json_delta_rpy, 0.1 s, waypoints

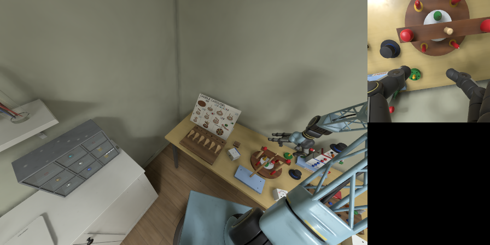R 636 -376 999, 8 -1 -100, 59 81 4, 69, tips 0 -47 176, 30 123 159, 0 45 178, -30 124 157. Base. Camera 17 223 1759, 66 17 -73, 25 -97 0

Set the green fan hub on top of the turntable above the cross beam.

{"arm": {"position": {"x": 43.9, "y": -76.4, "z": -37.4}, "rotation": {"roll": -2.0, "pitch": -1.9, "yaw": -12.5}, "grip": 0.46, "thumb": {"thumb_x": 0.0, "thumb_y": 0.1, "thumb_z": 0.0}, "index": {"index_x": 0.0, "index_y": 1.6, "index_z": -1.7}, "middle": {"middle_x": 0.0, "middle_y": 0.2, "middle_z": 0.0}, "ring": {"ring_x": 0.0, "ring_y": -1.0, "ring_z": 0.6}}, "base": {"forward": 0.3, "left": 0.0, "turn_left": 0.0}}
